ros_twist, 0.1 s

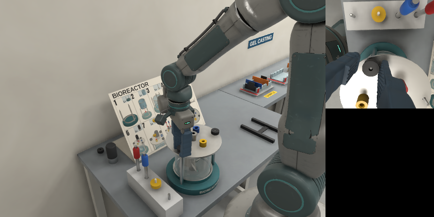R 368 38 185, 0 0 -100, 94 -35 0, 36. Base. Camera -100 491 698, 67 -56 -49, -66 -75 -4

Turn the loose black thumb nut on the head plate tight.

twist: {linear: {x: -0.001, y: 0.039, z: -0.001}, angular: {x: -0.01, y: 0.00, z: 2.22}}
gripper: {position: 0.036}
cmd_vel: {linear: {x: 0.000, y: 0.000}, angular: {z: 0.00}}
